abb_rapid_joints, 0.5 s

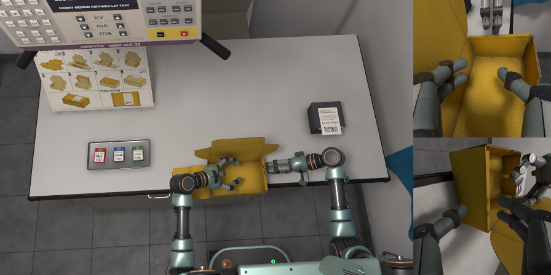R joints 9 -1 90 57 -96 -83, 466 -35 871, -1 84 -54, -1 54 84, 43, tips 0 -30 145, 12 29 147, -12 30 147. L joints -3 11 104 68 -78 5, 464 98 888, 26 -83 -49, -96 -17 -22, 43, tips 0 31 146, 12 -29 147, -12 -29 147. Torso joints 738. Base. Camera 127 236 2234, 33 -2 -94, -5 -100 1
T_ROB_R: MoveAbsJ [9.3,-0.8,90.2,56.9,-95.7,-82.7], vmax, fine, tool0;
T_ROB_R: g_MoveTo 42.7;
T_ROB_R: Set_thumb [0.0,-30.3,145.3];
T_ROB_R: Set_index [11.5,29.5,146.6];
T_ROB_R: Set_middle [-11.5,29.5,146.8];
T_ROB_L: MoveAbsJ [-2.6,11.4,103.9,68.3,-78.0,5.0], vmax, fine, tool0;
T_ROB_L: g_MoveTo 42.8;
T_ROB_L: Set_thumb [0.0,30.8,145.8];
T_ROB_L: Set_index [11.5,-28.8,147.0];
T_ROB_L: Set_middle [-11.5,-29.5,146.8];
Set_torso [738.0];
Set_base [0.0,0.0,0.0];

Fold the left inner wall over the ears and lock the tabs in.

T_ROB_R: MoveAbsJ [11.7,-0.3,84.5,55.2,-94.3,-85.9], vmax, fine, tool0;
T_ROB_R: g_MoveTo 42.6;
T_ROB_R: Set_thumb [0.0,-30.4,145.3];
T_ROB_R: Set_index [11.5,29.6,146.6];
T_ROB_R: Set_middle [-11.5,29.7,146.7];
T_ROB_L: MoveAbsJ [-6.3,35.5,102.7,96.2,-72.8,-16.3], vmax, fine, tool0;
T_ROB_L: g_MoveTo 43.1;
T_ROB_L: Set_thumb [0.0,30.9,145.7];
T_ROB_L: Set_index [11.5,-29.0,147.0];
T_ROB_L: Set_middle [-11.5,-29.7,146.8];
